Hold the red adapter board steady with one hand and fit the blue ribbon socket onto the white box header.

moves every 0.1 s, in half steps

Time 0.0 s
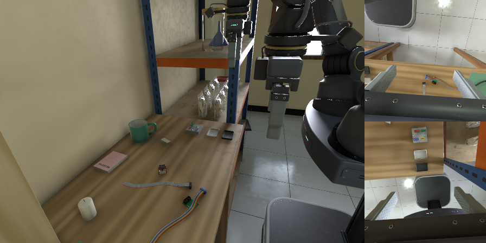C527 R543535422500600500538500593110e615473454 L543549339500600500462500407110e617466326

R502498500500500500460 L502498500500500500460
R492506494502498504460 L496504502500494498460
R475518481504494510460 L486512504498486496460
R451532466505488518500 L474524505496476494460
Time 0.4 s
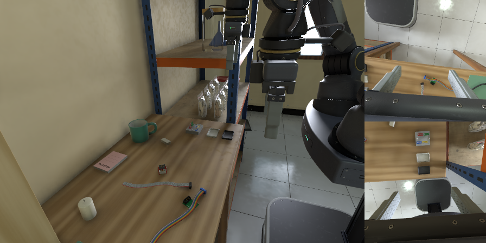C527 R539538419496600502535500594092e613474453 L541551339502600499468500405083e614466327

R429544454509484526460 L464532507496468490460
R418554443509482530460 L456540509498460488460
R412558435509480534460 L450544510498454486460
R410556435507478536460 L448546512498452486500
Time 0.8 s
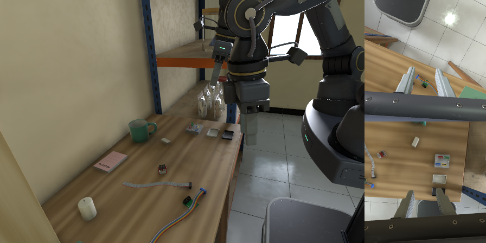C527 R522549407474596506522500597034e606479444 L531559341512599500498500400032e597468328

R408556433507478536472 L446548514501450484500
R408554435505478536500 L446546512502452486500
R408556433503478538500 L448548514502452486500
R410556433503478538500 L450550514504452486500
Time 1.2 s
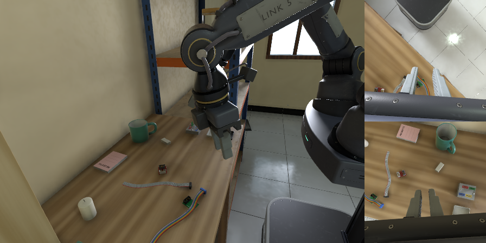C527 R502562394450587504507500600013e597488432 L519570344522597507532500405028e578476332

R410556431501478538500 L452554514506452486500
R410560431499478538500 L456560513508452488500
R416566435499480536500 L462562513508452488500
R432576446497480534500 L470564513508454490500
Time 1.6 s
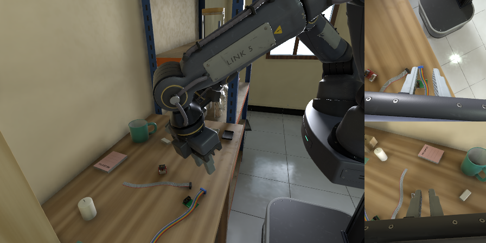C527 R484575380431572495492500600013e589502421 L510583346527594522563500423028e563486333

R449586458497482530500 L480564509508460492500
R469584475497488520500 L492560506506474494500
R488574488498494510500 L500552504504488498500
R498548500 L502536502
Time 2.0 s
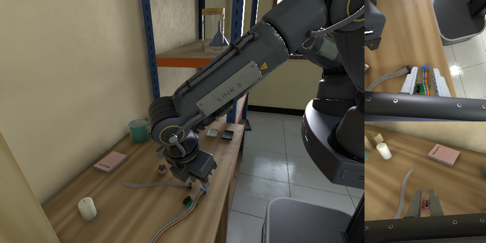C527 R478592375423563488485500599013e585516412 L508595347526592530575500434028e556494332

hold
hold
hold
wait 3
R506498502 L504496502
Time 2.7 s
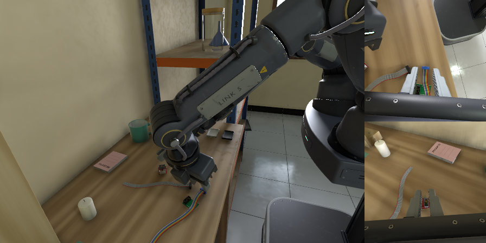C527 R478593375423563488485500599013e585518411 L508596347526592529575500434028e555494331

hold
R504496500
hold
hold
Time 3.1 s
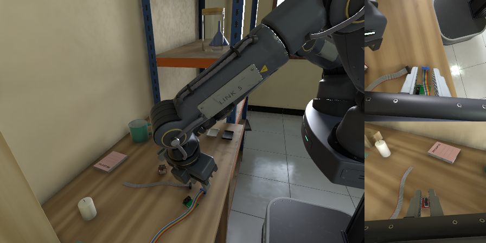C527 R478593375423563488485500599013e586517411 L508596347526592529575500434028e555494331

R504516502 L504512500
R506532500 L504524500498498500500
R504538500 L504528500
R504530500 L504520500
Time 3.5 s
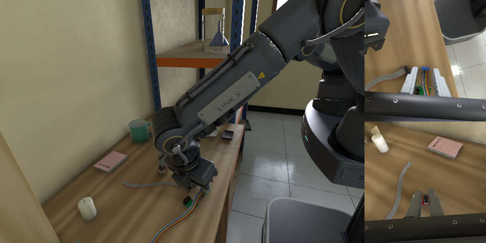C527 R478598375423563488485500599013e585521409 L508600347526592529575499434028e554496332

R504520502 L504514500
R504512500 L502510502
hold
hold
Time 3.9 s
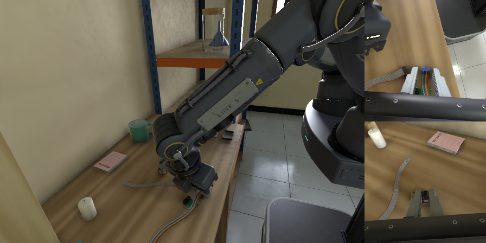C527 R479602375423563488485500599013e585523408 L508603347526592529575499434028e553497332

hold
R502498502500502500494 L502498500500500500480
hold
hold
hold
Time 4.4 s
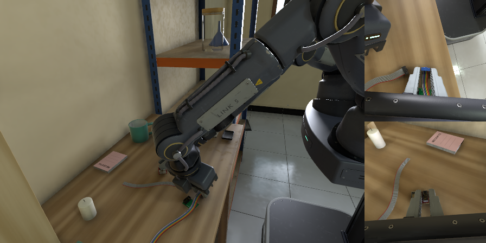C527 R478602375423563489486500599013e585523408 L508603347526592529575499434017e553498331

hold
hold
hold
R504500500500500500497
R504500500500500500505
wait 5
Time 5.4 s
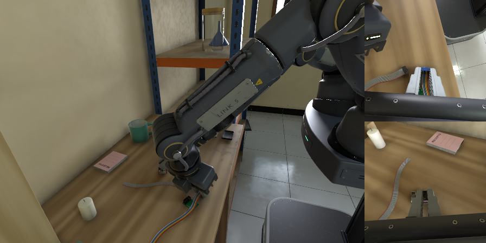C527 R478602375423563489486500599008e585523408 L508603347526592529575499434016e553498331

L502476502500494502500
L498454504500488502500
L484440513500472500500
L465442527500456498500
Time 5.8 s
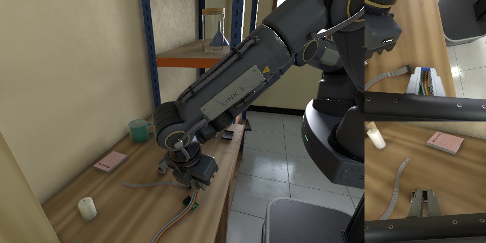C527 R479602375423563489486500599008e585523408 L507595348522592531582500442016e556493332

L445462540500444500500
L428484548500440502500
L422498554500440502500
L424502554500442500500
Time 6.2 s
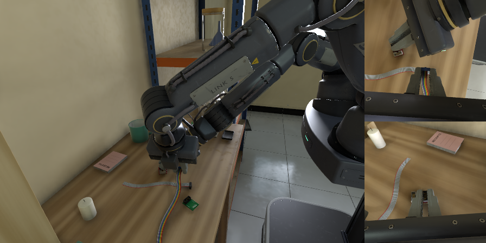C527 R479602375423563489486500599008e585523408 L493591358508592538598499480016e554494337

L432512552500444500500
L445522546500450502500
L467532533500468502500
L489534520500488502500
